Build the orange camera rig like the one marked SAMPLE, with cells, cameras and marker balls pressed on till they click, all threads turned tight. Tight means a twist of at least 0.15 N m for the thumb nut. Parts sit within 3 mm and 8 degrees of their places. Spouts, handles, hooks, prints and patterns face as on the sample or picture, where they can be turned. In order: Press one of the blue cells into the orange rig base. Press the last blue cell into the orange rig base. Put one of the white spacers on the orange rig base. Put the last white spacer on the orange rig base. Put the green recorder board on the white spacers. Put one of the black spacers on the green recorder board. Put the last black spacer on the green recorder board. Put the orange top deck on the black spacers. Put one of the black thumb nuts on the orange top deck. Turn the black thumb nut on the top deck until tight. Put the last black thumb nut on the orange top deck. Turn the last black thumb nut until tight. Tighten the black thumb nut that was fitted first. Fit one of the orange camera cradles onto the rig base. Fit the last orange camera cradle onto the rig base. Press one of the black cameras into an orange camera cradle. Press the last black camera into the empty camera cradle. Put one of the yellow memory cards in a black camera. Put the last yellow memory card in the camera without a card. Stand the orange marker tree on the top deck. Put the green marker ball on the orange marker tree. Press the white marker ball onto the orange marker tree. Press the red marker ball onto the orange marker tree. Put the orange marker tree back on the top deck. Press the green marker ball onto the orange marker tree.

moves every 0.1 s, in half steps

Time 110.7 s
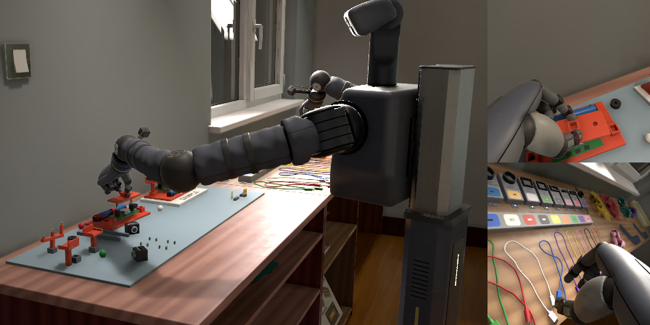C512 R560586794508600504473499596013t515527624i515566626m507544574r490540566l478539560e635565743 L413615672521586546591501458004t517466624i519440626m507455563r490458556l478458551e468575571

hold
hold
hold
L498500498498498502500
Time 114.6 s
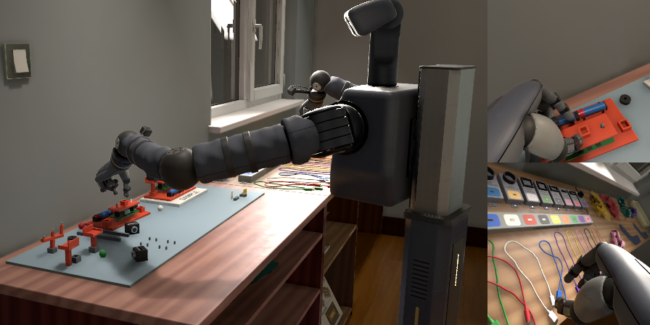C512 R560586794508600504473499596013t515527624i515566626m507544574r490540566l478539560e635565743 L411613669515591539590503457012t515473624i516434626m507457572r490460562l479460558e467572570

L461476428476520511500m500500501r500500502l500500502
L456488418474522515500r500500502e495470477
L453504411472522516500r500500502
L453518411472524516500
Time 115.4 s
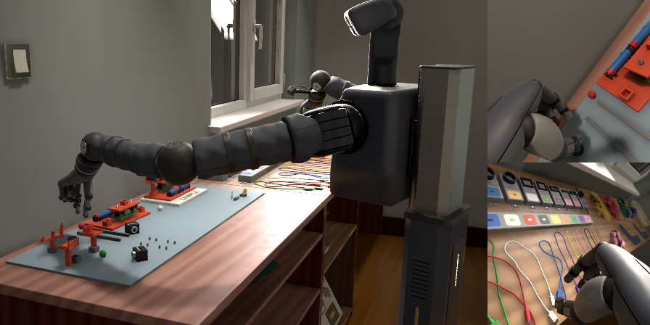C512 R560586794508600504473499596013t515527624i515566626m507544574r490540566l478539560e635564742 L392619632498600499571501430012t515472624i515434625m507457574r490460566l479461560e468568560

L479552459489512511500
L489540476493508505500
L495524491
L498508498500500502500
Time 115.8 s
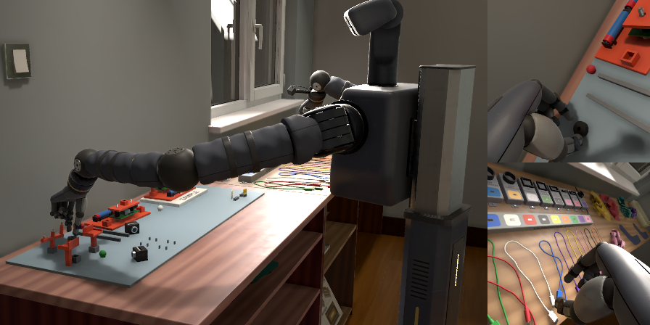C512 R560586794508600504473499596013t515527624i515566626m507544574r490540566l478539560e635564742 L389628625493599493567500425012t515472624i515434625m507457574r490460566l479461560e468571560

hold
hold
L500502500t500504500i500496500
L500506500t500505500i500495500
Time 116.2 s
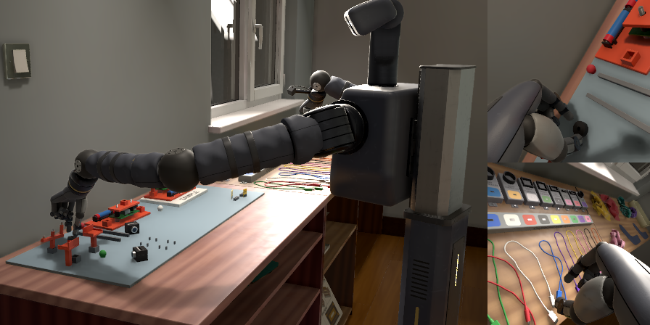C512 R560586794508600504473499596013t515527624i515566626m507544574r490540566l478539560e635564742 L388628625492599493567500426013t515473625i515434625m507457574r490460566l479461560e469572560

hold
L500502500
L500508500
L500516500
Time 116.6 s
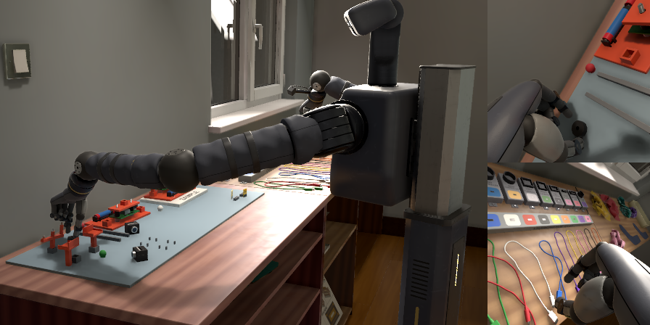C512 R560586794508600504473499596013t515527624i515566626m507544574r490540566l478539560e635564742 L388629625492599493567500426019t515477625i515429626m507457574r490460566l479461560e469572560

L500518500
L500516500
hold
hold
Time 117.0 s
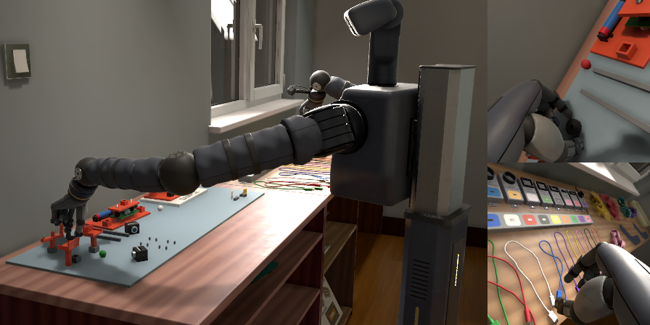C512 R560586794508600504473499596013t515527624i515566626m507544574r490540566l478539560e635564742 L388633625492599493567500426019t515477625i515429626m507457574r490460566l479461560e469573561

L502500500
hold
Lt500494500i500505500
hold
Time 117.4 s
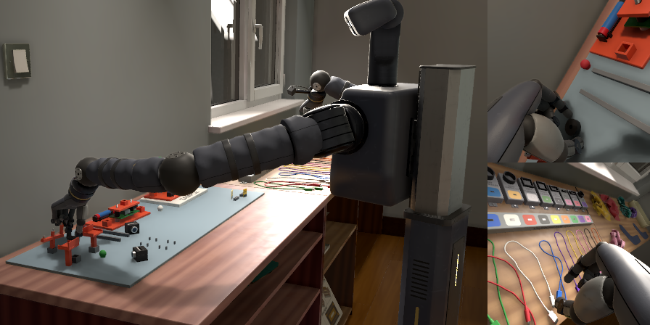C512 R560586794508600504473499596013t515527624i515566626m507544574r490540566l478539560e635564742 L389633625492599493567500426016t515475625i515431626m507457574r490460566l479461560e469574561

Lt500494500i500505500
Lt500495500i500506500
Lt500495500i500506500
Lt500497499i500504499
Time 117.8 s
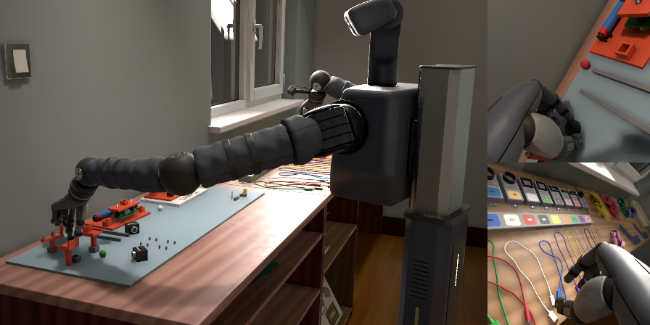C512 R560586794508600504473499596013t515527624i515566626m507544574r490540566l478539560e635564742 L389633625492599493567500426010t515471625i515435626m507457574r490460566l479461560e469573561

Lt501490497i502509497m500500498r500499498l500500498
Lt502484494i503515494m500500497r500500497
Lt502483494i503516494m500500497l501500497
Lt501485496i501514496m500500497r500500497
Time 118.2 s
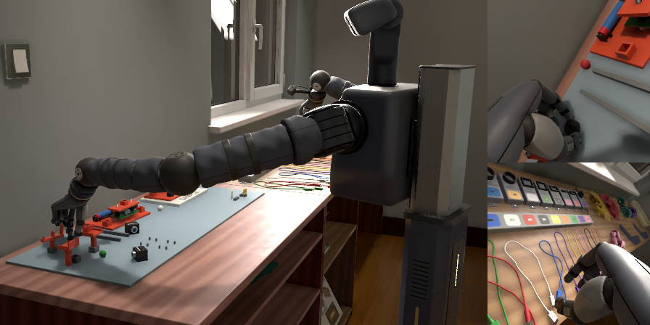C512 R560586794508600504473499596013t515527624i515566626m507544574r490540566l478539560e635564742 L389633625492599493567500426008t515469624i516437625m507457571r490460563l479461558e469574561

Lt500491498i500509498m500500497r500500497l501499497
Lt500493499i500507499m500500497r500500497
Lt501493498i501508498m500500497r500500497l500500498
L500498502m500500497r500500497l500500498
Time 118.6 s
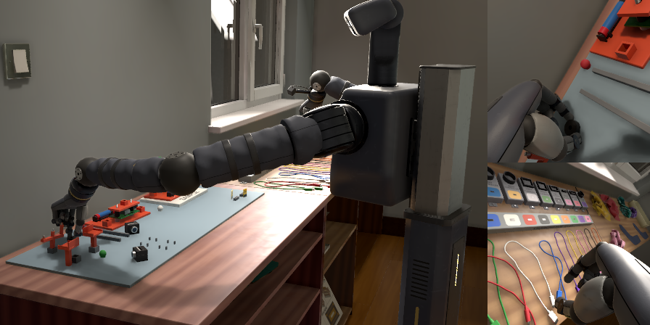C512 R560586794508600504473499596013t515527624i515566626m507544574r490540566l478539560e635564742 L389633625492599493567500426009t515470624i515436626m507456567r491460560l479460555e469574561

L503490506500496500500m500500497r500499498l500500498
L508480513500490500500e497484496
L518464531500480500500i501507498m500499498r499499499l500499498
L526450548500468500500
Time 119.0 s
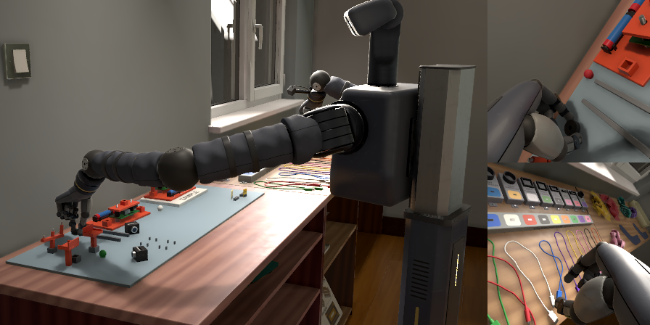C512 R560586794508600504473499596013t515527624i515566626m507544574r490540566l478539560e635564742 L390629628493599493572500431009t515470624i515437625m507456565r490459558l479460553e468571560

L535440569498456500500
L542438582498448500500t501490498i502509498r500499499
L548446593500442500500t501488497i502511497m500500499l500499499
L550462595500438500500t501487496i502513496r500499499
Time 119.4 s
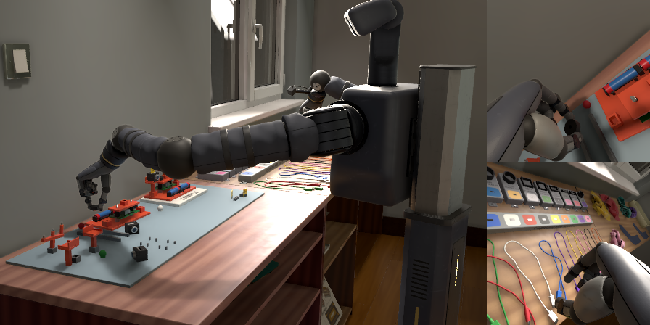C512 R560586794508600504473499596013t515527624i515566626m507544574r490540566l478539560e635564742 L401616647496599490594500466009t515469624i516436626m507455563r490458557l478458551e466567571

L548480593500440500500t501486496i502515495r500499499e501488615
L543496586500444500500t501484495i502516494
L534508567500456500500i502517494
L526514546500470500500t501489497i501511497
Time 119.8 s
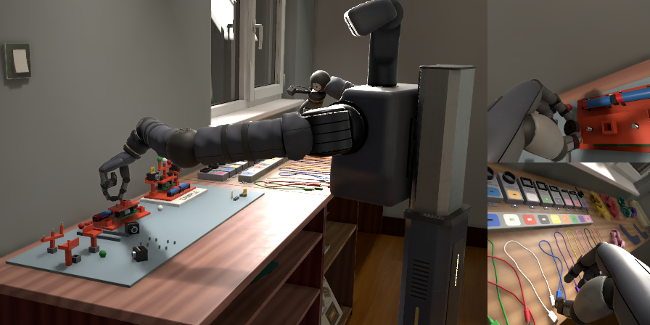C512 R560586794508600504473499596013t515527624i515566626m507544574r490540566l478539560e635565743 L409615664500599489600500502008t515469624i515437625m507456563r490457556l478458551e468566594

L513510522500484500500t501490497i502509497
Lt501493498i501507498
hold
hold
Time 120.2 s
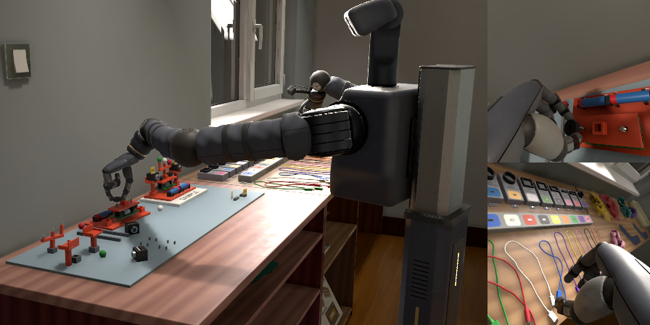C512 R560586794508600504473499596013t515527624i515566626m507544574r490540566l478539560e635565743 L410616665500599489600500507009t515470624i515436625m507456563r490457556l478458551e470566598

hold
L498500502
L498500502498500500500
L498500504
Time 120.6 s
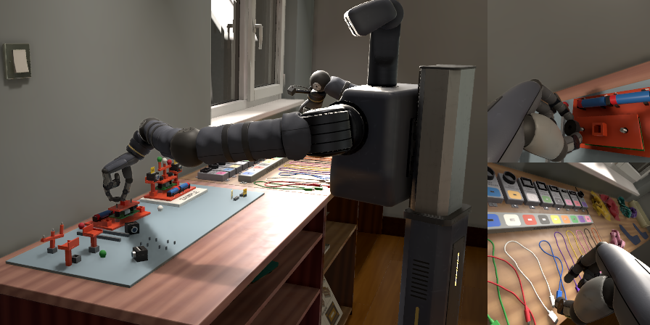C512 R560586794508600504473499596013t515527624i515566626m507544574r490540566l478539560e635565743 L410616666501599489600500507009t515470624i515436625m507456563r490457556l478458551e470566599

hold
hold
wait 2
L500502498500500498500
L500504498
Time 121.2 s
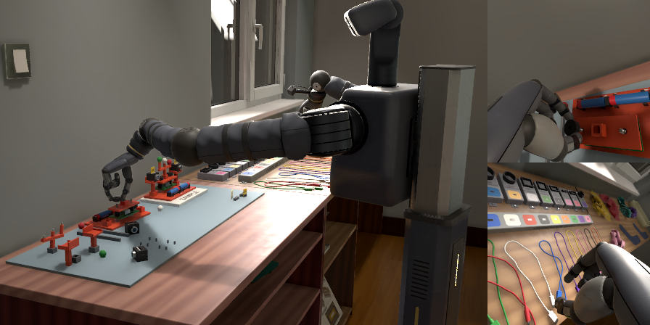C512 R560586794508600504473499596013t515527624i515566626m507544574r490540566l478539560e635565743 L410616666501599489600500507009t515470624i515436625m507456563r490457556l478458551e470566600

L500508500
L500510500502500500500
L500512500
L500512500
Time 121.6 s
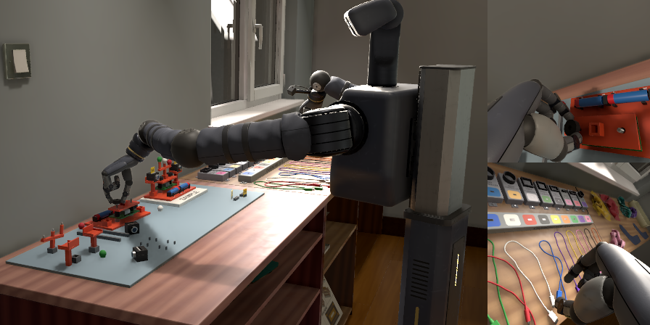C512 R560586794508600504473499596013t515527624i515566626m507544574r490540566l478539560e635565743 L410618666501599489600499507009t515470624i515436625m507456563r490457556l478458551e470567600

L500510500
L500510500
hold
hold
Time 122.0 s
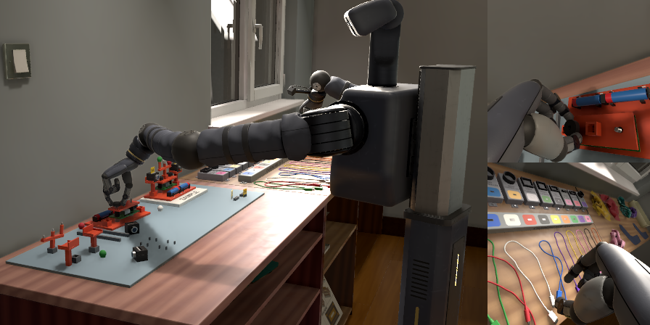C512 R560586794508600504473499596013t515527624i515566626m507544574r490540566l478539560e635565743 L410620666501599489600500507009t515470624i515436625m507456563r490457556l478458551e470568600

Lt500490498i501509498
Lt500492498i501507498
L500502498502508500500t500489497i501510497
L503500494512538500500t501487496i502513496
L503498490521572497500t501485496i502515496e478508390
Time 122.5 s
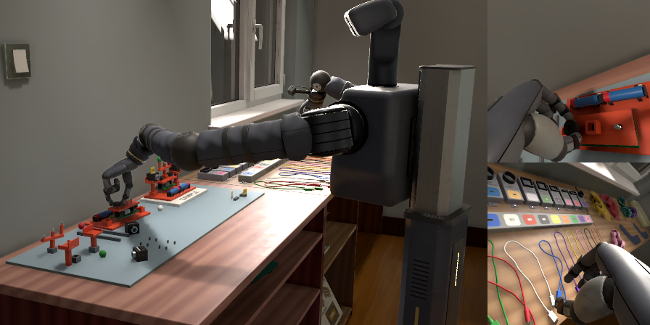C512 R560586795508600503473499596013t515527624i515566626m507544574r490540566l478539560e635565743 L410620666500600493600500495008t515469624i515437625m507456563r490457556l478458551e469569594

L503496490517590496500t502484495i503516495e483504397
L501498494506592499500t501483495i503519494e493500431
L500498498502588500500
L498498500502584500500
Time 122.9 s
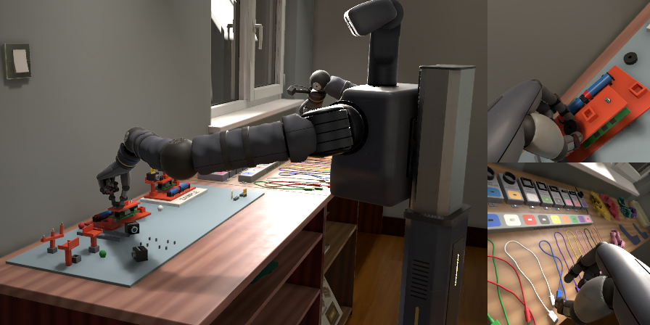C512 R560586794508600504473499596013t515527624i515566626m507544574r490540566l478539560e635564743 L410620665500600499577499436008t516469624i515437625m507456563r490457556l478458551e467569579

L498498500502582498500t500482494e500498500
L498498500502580500500
L498498502502566500500
L498498504502538500500
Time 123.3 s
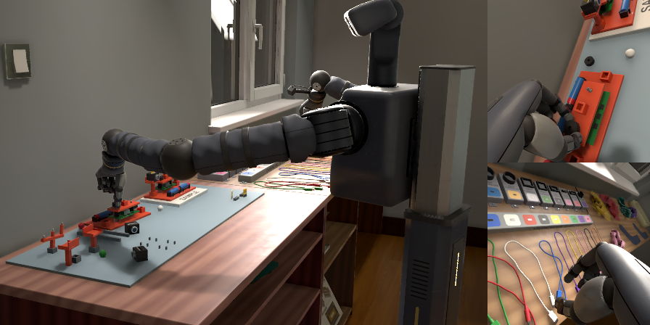C512 R560586794508600504473499596013t515527624i515566626m507544574r490540566l478539560e635565743 L410620665500600499532500405008t515470624i515438625m507456563r490457556l478458551e467570582

hold
Lt500484495i502515495
Lt500485496i502513496
L500498500t500491498i501508498
L496498498t500498500i500502500
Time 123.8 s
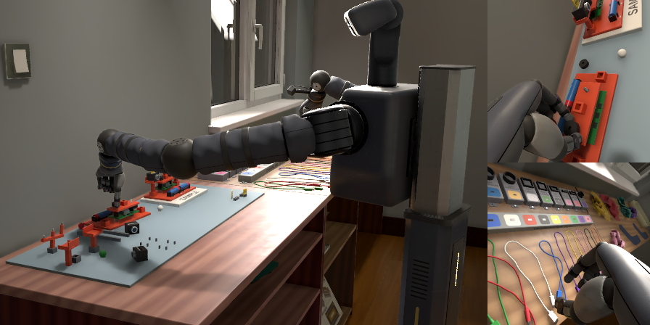C512 R560586794508600504473499596013t515527624i515566626m507544574r490540566l478539560e635565743 L410620665500600500527500404009t515470624i515438625m507456563r490457556l478458551e467570583

L494496497t500501500i500499500
L496492498t500502500i500498500
L498490498500490500500t500503499i500497499
L500486498500460500500t500505499i500495499m500500502r500501501l500501501
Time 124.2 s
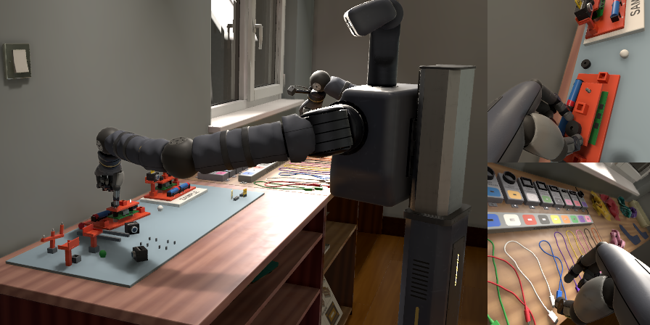C512 R560586794508600504473499596013t515527624i515566626m507544574r490540566l478539560e635565743 L409618665500600500529500404013t515473625i515435626m507456563r490457556l478458551e467569583

L502488496498436500500t500504500m500501506r500503503l500500503
L504492497500422500500i500497500m500502507r500502506l500501504e503518478
L504496501500414500500m499501507l501503504e511546506
L502500502500406500500m499500505r500500503l501502505e514544530
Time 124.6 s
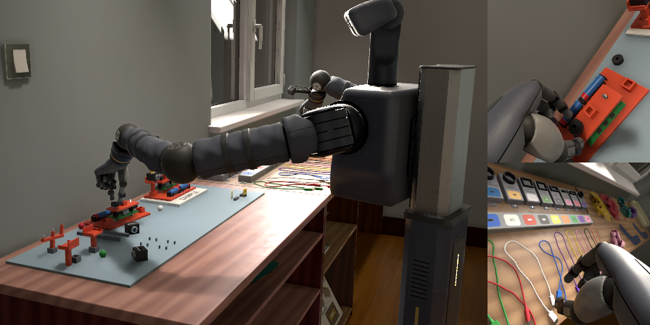C512 R560586794508600504473499596013t515527624i515566626m507544574r490540566l478539560e635564743 L410616664500600500574500433018t515477624i515431625m507457570r490460561l478460555e468573579

L500500502500396500500m500500502r500500502l500500503
L502500502500388500500m500500502r500500502l500500503
L500504502500384500500m500499502r500500502
L498508502498388500500r500500502
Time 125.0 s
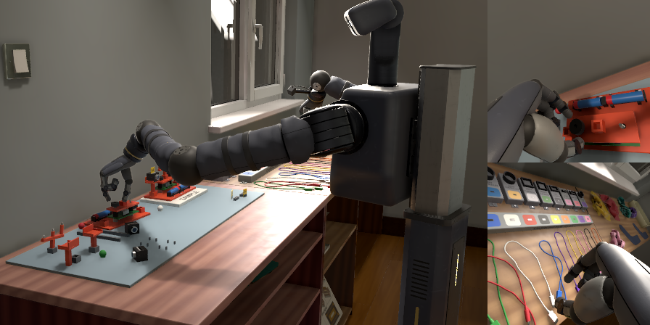C512 R560586794508600504473499596013t515527624i515566626m507544574r490540566l478539560e635564742 L409616665500600501600500495018t515477625i515430625m506457573r490460563l478460558e470575593

L500514502498426500500r500500502
L502518500498470500500r500500502
L502514496
hold
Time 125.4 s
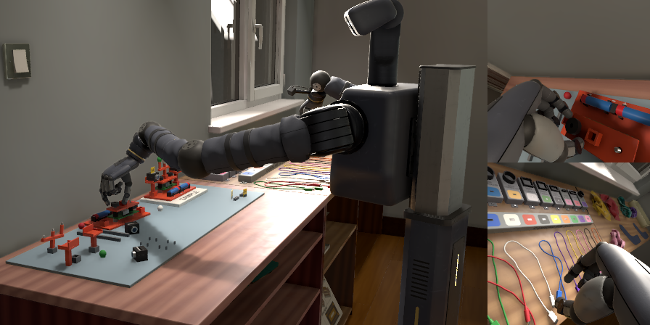C512 R560586794508600504473499596013t515527624i515566626m507544574r490540566l478539560e635564742 L409619665500600500593500538018t515477625i515430625m506456574r490460566l478461559e474575604

hold
hold
hold
hold
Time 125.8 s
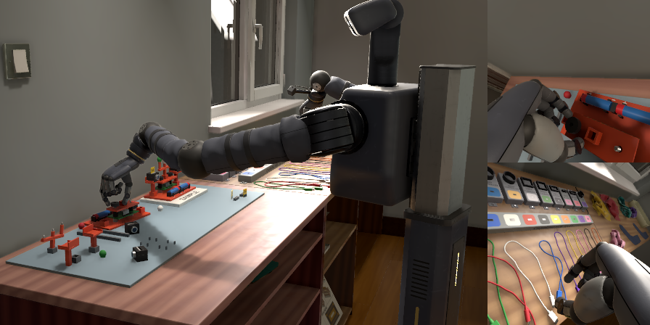C512 R560586794508600504473499596013t515527624i515566626m507544574r490540566l478539560e635564742 L409619665500600500593500537018t515477625i515430625m506456574r490460566l478461559e474575604

L496500498t500494500i500503501
L496500499
Li500505500
L500500502500508500500t500495500i500507500
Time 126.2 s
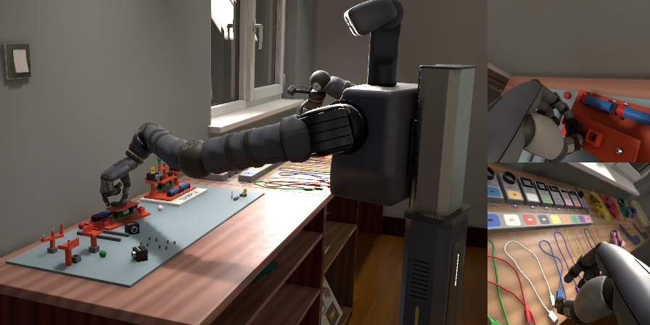C512 R560586794508600504473499596013t515527624i515566626m507544574r490540566l478539560e635564742 L409620665500600500593500537013t515472625i515432626m506456574r490460566l478461559e474575604

L502500500500550500500t500496500i500507500e481508443
L504502499500594498500t500498500i500501500
L504502497500614498500t500494498i501509497m500500499r500500499
L504502499500616500500t501488496i503516495m500500497r500500497l501500498e485502411
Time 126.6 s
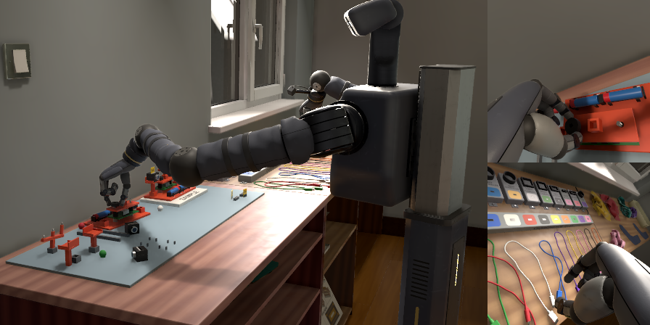C512 R560586794508600504473499596013t515527624i515566626m507544574r490540566l478539560e635564743 L409620665501600499598499482009t516469625i515433626m506456574r490460566l478461559e470577588

L502502498502606500500t501483494i504522492
L502500498502594498500m500500497r500500497l501499497
L502500500502588498500i503521493m500500497r500500497
L500500502502586500500t502483494m500500497r500500497l500500498
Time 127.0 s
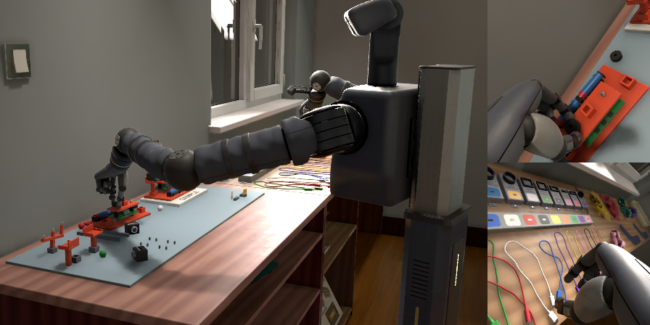C512 R560586794508600504473499596013t515527624i515566626m507544574r490540566l478539560e635564743 L409620664501600499563499422007t515468624i516436625m506456570r490460562l479460556e469576580

L499500504502584500500m500500497r500500497l500500498
L499498504500574500500t503481494i503518494m500500497r500500497l500500498
L500498502500544500500
L500500502t503481494i502517494m500500497r500499497l500499498
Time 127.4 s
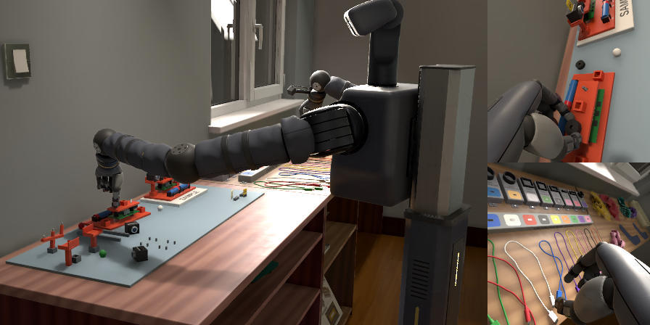C512 R560586794508600504473499596013t515527624i515566626m507544574r490540566l478539560e635564742 L409620665500600499520499402008t515470624i517437625m506456567r490460559l479460554e469574588

hold
Lm500500497l500499498
Lt502487497i501511497m500500499l500500499
L500498500t500497499i501503499m500500501r500500501l500500501
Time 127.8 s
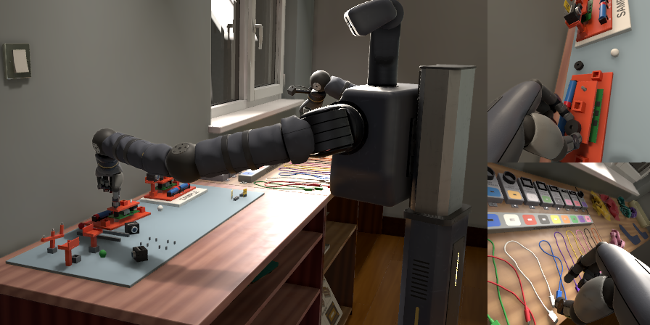C512 R560586794508600504473499596013t515527624i515566626m507544574r490540566l478539560e635564742 L409620665500600499517499402008t515470624i515438625m507456564r490459557l478459552e469574588

L500496498t500501500i501499500
L498494498t500502500i501498500
L498490498500490500500t500503500i500497500
L500486498500460502500t500505500i500496500m500500501r500500501l500501501
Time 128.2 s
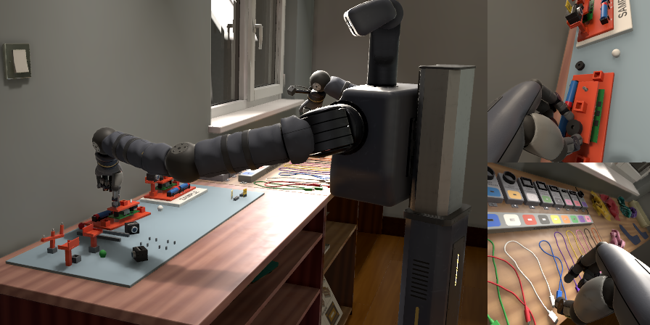C512 R560586794508600504473499596013t515527624i515566626m507544574r490540566l478539560e635564742 L409619665500600499518499402012t515472624i516435626m507456565r490459558l478459553e469573587

L504488497500432500500i499496500m500501505r500500502l501502503e499518449
L504490499502416500500m500500506e508536471
L502494500500408500500m500500506r499500504l501501503e520552505
L502498502500400500500m500500502r499500504l500500502
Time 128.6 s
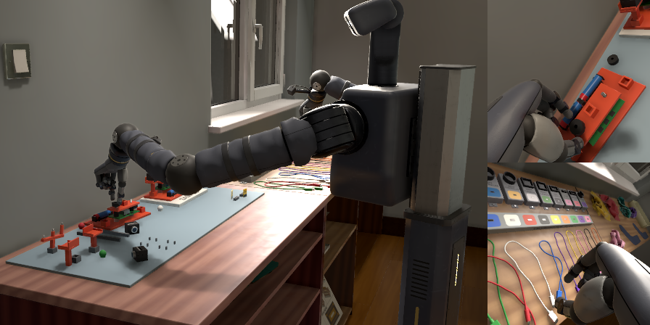C512 R560586794508600504473499596013t515527624i515566626m507544574r490540566l478539560e635564742 L410616664500600499570499428018t514476624i515431626m507456571r490459561l479461556e470580582

L501502504500390500500m500500502l500500502
L499500504500382500500m500500502r500500502l500500502
L498502502500378500500r500500502
L498506502498384500500r500500502l500500502
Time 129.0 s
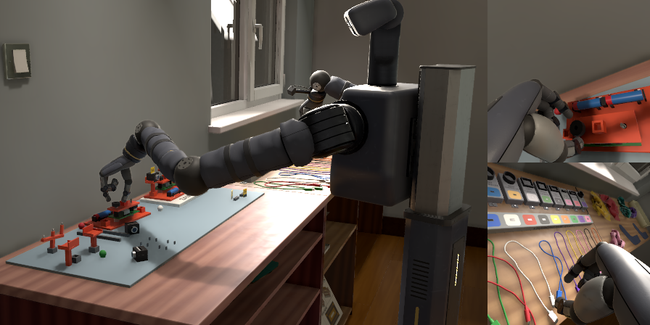C512 R560586794508600504473499596013t515527624i515566626m507544574r490540566l478539560e635564742 L409617665501600501600499504018t514476624i515431626m507457573r490460564l478461558e473582595

L500514502496422499500
L502518500496468499500
L501514496
L501506496500500500500
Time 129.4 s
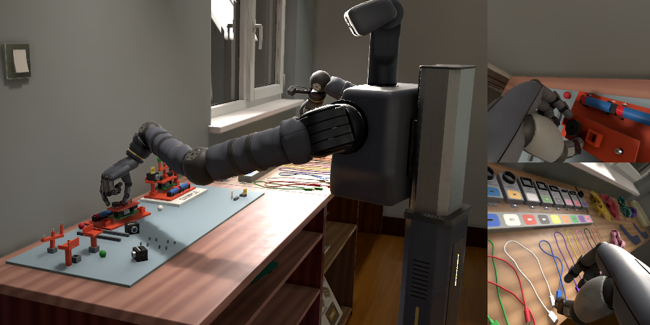C512 R560586794508600504473499596013t515527624i515566626m507544574r490540566l478539560e635564742 L409619665500600500593500537018t514476624i515431626m507457574r490460566l478461560e476580606

hold
hold
hold
hold
